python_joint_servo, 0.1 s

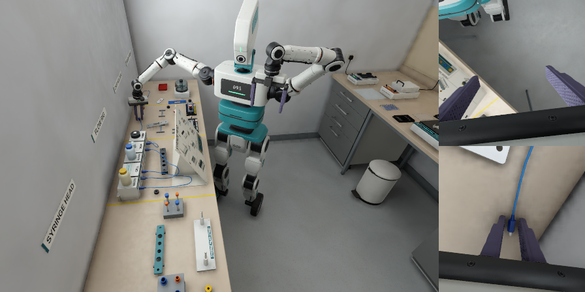R joints 49 108 -88 79 112 -50 91, 212 -724 15, 10 -7 -99, 80 -59 12, 26. L joints -12 138 52 108 -35 98 -129, 306 214 409, 0 0 -100, 0 100 0, 128. Torso joints 402. Base. Camera 1316 442 985, -70 -33 -63, -43 90 2
right.servo_j([0.857, 1.892, -1.538, 1.381, 1.954, -0.871, 1.588])
right.gripper.move(0.026)
left.servo_j([-0.209, 2.413, 0.914, 1.892, -0.603, 1.709, -2.249])
left.gripper.move(0.128)
torso.move(0.402)
base.move(0.000, 0.000, 0.000)

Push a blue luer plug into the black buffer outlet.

right.servo_j([0.857, 1.890, -1.541, 1.380, 1.955, -0.868, 1.588])
right.gripper.move(0.000)
left.servo_j([-0.210, 2.416, 0.914, 1.890, -0.602, 1.709, -2.249])
